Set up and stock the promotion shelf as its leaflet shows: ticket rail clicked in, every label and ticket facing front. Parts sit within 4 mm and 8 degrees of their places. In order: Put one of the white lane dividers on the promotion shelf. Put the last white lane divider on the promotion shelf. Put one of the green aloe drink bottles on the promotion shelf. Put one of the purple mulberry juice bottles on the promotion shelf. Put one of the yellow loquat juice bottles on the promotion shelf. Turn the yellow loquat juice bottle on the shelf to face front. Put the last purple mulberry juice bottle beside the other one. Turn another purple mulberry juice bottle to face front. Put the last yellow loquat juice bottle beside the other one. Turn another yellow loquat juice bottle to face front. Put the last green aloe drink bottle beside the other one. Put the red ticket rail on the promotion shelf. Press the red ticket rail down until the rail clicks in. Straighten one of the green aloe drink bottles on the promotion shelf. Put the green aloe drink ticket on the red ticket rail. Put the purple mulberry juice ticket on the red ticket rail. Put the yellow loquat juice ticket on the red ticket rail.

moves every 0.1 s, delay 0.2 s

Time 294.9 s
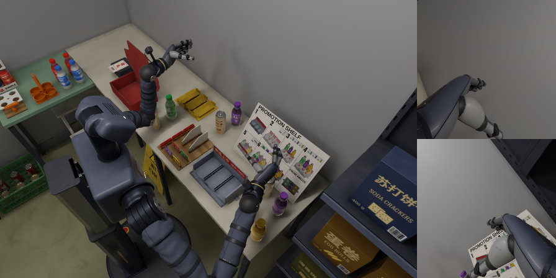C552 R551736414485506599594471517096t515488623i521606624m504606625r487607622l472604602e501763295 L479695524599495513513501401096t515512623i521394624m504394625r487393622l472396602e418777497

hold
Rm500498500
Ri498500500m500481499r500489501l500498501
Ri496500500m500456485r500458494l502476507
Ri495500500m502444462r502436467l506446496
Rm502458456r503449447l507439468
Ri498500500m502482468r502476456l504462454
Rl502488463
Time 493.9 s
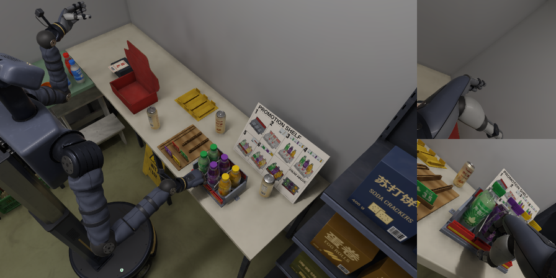C552 R486803419530594517572465560022t515521625i515573626m506544574r490540566l479539560e402765335 L362667559588495547547501412096t515512623i521394624m504394625r487393622l472396602e314749512

R486486506509511511500 L501500500
R487484506510512510500
R489482507510512510500e491506511
R492481507510512509500e503502502
R496480507511511508500e507501499
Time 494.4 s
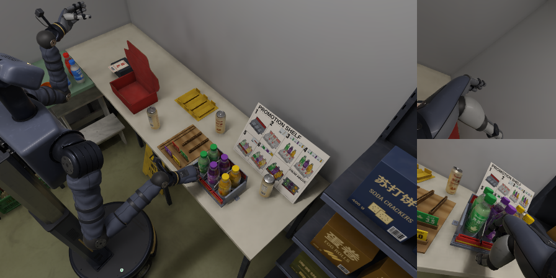C552 R478795422518595527588472539029t515516625i515577625m506544574r490540566l479539560e392769343 L362667559588495547547501412096t515512623i521394624m504394625r487393622l472396602e314749512

R498480507512511508500e505502503
R499480507512512508500e505502504
R501480506512512507500e504503506
R503480506513511506500e505503505
R505480506513511505500e506503506
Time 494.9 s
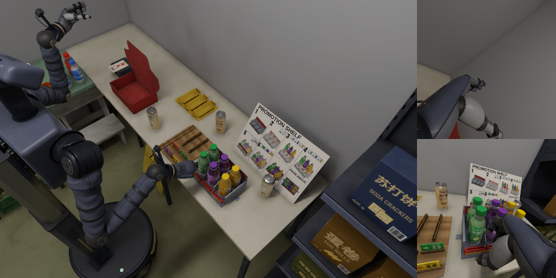C552 R475784427511589544597482513029t515516625i515577625m506544574r490540566l479539560e394770345 L362667559588495547547501412096t515512623i521394624m504394625r487393622l472396602e314749512

R507481506513512504500e507503506
R510483505514512504500e506503507
R512484505514511503500e506503507
R514486504514511502500e503504511
R516488503513511501500e502504511
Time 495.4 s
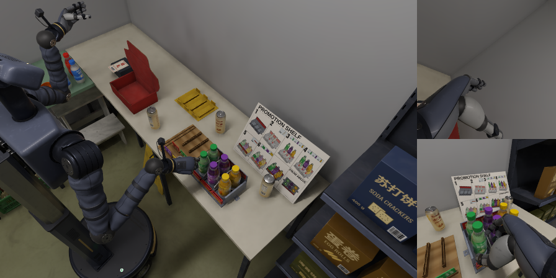C552 R479773431515576563599491488029t515516625i515577625m506544574r490540566l479539560e397772348 L361667559588495547547501412096t515512623i521394624m504394625r487393622l472396602e314749512

R517491503512511500500e505503508
R516494503510509500500e507501504
R513501502507506500500e507499499
R510507501504503500500e503499499
R505507501502501500500e500501500
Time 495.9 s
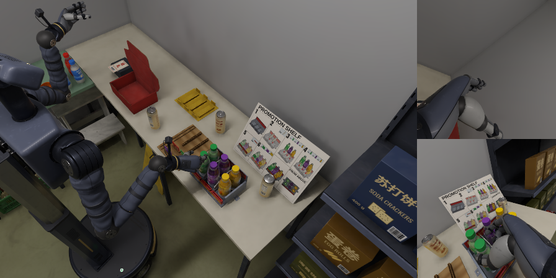C552 R487767433527560575594499467029t515516625i515577625m506544574r490540566l479539560e400773353 L361667559588495547547501412096t515512623i521394624m504394625r487393622l472396602e314749512

Re499501501
hold
hold
R501505503
R503512507
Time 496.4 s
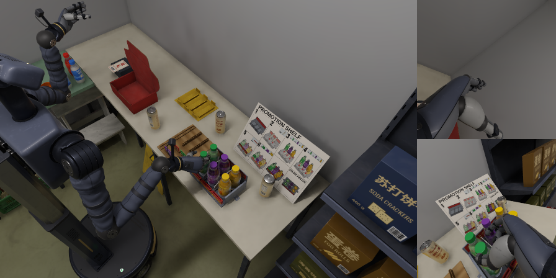C552 R490769434529557577594500465029t515516625i515577625m506544574r490540566l479539560e401773352 L361667559588495547547501412096t515512623i521394624m504394625r487393622l472396602e314749512

R503516509500500499500e498502507
R503516510e501500502
R502513508e505499499
R502510505e506499498
Re504500499
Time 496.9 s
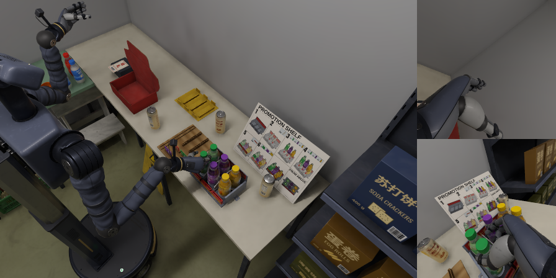C552 R492775438529557577594500465029t515516625i515577625m506544574r490540566l479539560e401774354 L361667559588495547547501412096t515512623i521394624m504394625r487393622l472396602e314749512

hold
R500500500
Rt500507500i500496500
Ri500495500
Rt500507500i500495500
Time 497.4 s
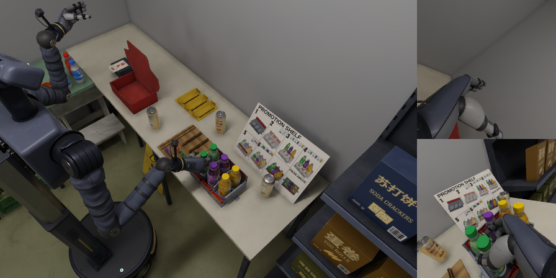C552 R492777439529557577594500465029t515516625i515577625m506544574r490540566l479539560e402774354 L361667559588495547547501412096t515512623i521394624m504394625r487393622l472396602e314749512

Rt500506500i500495500
Rt500505500i500495500
Rt500501500i500495500
Ri500497500
Rt500508498i500494499m500500499l500500499
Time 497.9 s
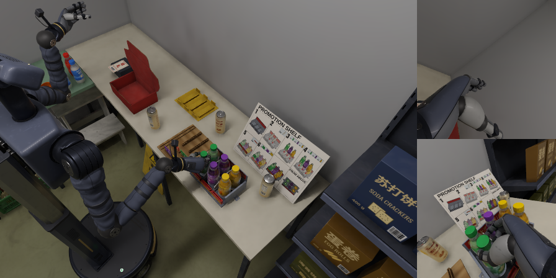C552 R492777439529557577594500465017t515525625i515570626m506544574r490540566l479539560e402774354 L361667559588495547547501412096t515512623i521394624m504394625r487393622l472396602e314749512

Rt501516496i501488497m500500497r500500497l500500497
Rt502520494i502484495l501500497
Ri502484495m500500497r500500497
Rt502519495i502483495m500500497r500500497l501501497
Rm500500497r500500497
Rm500500497r500500497
Rm500500497r500500497l500500498
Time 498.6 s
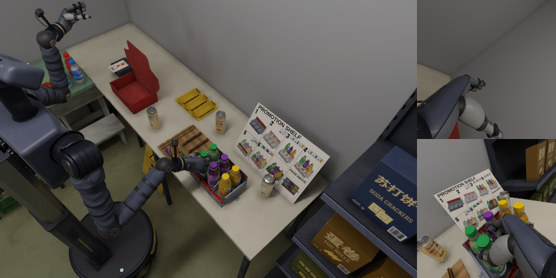C552 R492777439529557577594500465014t515527624i515569625m506544570r490540562l479539556e402774354 L361667559588495547547501412096t515512623i521394624m504394625r487393622l472396602e314749512

hold
Rm500500497r500501497l500500498
R500499500
R500498500m500500497l500501499
R500497500
R499497500500499500500m500501498r499501499l500501499
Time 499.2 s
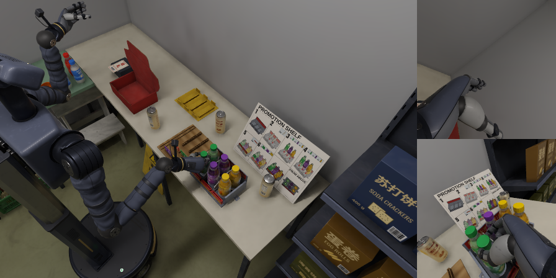C552 R492777439529557577594500465014t515527624i515569625m507544565r491541557l479540552e402774354 L361667559588495547547501412096t515512623i521394624m504394625r487393622l472396602e314749512

R499496499
R499496499500499500500
R498497500500498500500t502518495i503482495r500502499l500501499
R498498500
hold
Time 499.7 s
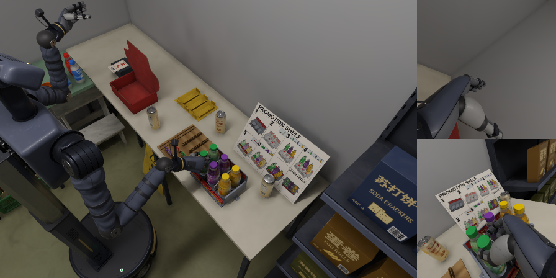C552 R492776439528557577594500466014t514527624i515569625m507545562r490542556l478541551e403774353 L361667559588495547547501412096t515512623i521394624m504394625r487393622l472396602e314749512

hold
hold
R499500499
R499502499
R499504500
R498504500
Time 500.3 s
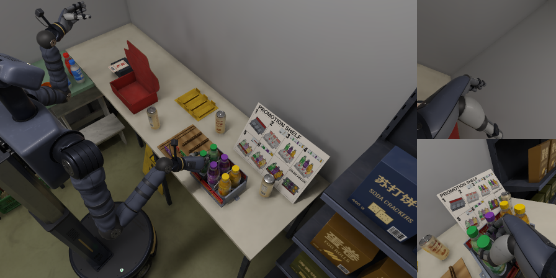C552 R491776439527557577594500467014t514527624i515569625m507545562r490543556l478542550e403773352 L362667559588495547547501412096t515512623i521394624m504394625r487393622l472396602e314749512

hold
R499501500
hold
hold
hold
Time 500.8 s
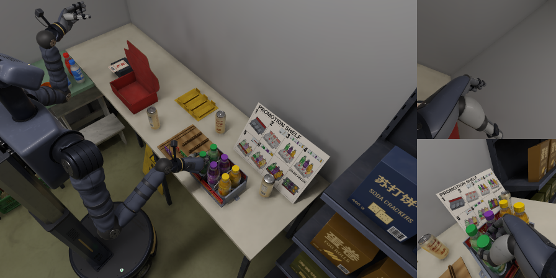C552 R491777439527557577594499467014t514527624i515569625m507545562r490543556l478542550e402773352 L361667559588495547547501412096t515512623i521394624m504394625r487393622l472396602e314749512

Rt502514497i502487497
Rt501505499i501495499
Rt500499500i500501500
Rt500498500i500502500
Rt500497500i500503500
Rt500496500i500503500
Rt500493500i500506500m500499505r500498504l500498504
Ri500505500m500499506l500499503
Ri500502500m500501507r500498507l501498506
Ri500499500m500500506r500500504l501499503
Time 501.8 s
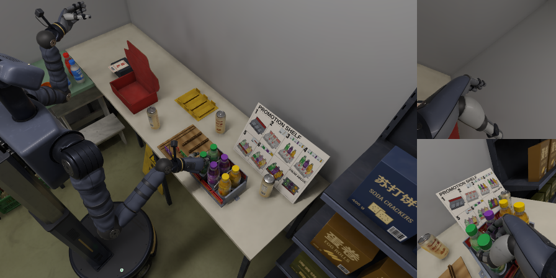C552 R491778439527557577594500467022t515522625i515574626m507544563r490543556l478541551e402773352 L361667559588495547547501412096t515512623i521394624m504394625r487393622l472396602e314749512

R500498499i500498500m500500505r500500503l500500502
R499492498m500499504r500500502l500500502
R498484496500499500500r500500502e509495492
R498475495499497501500r500500502
R497470497497495502500t500505500i500496500r500499502l501500502
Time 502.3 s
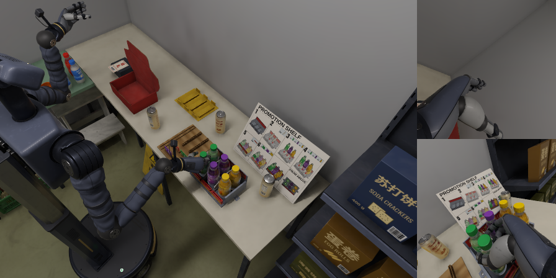C552 R491776439527557577594500467026t515518625i515576626m507544573r490541563l478540557e402773352 L361667559588495547547501412096t515512623i521394624m504394625r487393622l472396602e314749512

R493473505494491502500t500512500i500488500
R488482513491487502500t500512500i500488500
R484491518489485502500t500502499i500498499
R481496521489485501500t501507498i501492498m500500499r500500499l500500499e533489500
R480499523490485501500t500499500i500498500m499500500r500501500l500499500
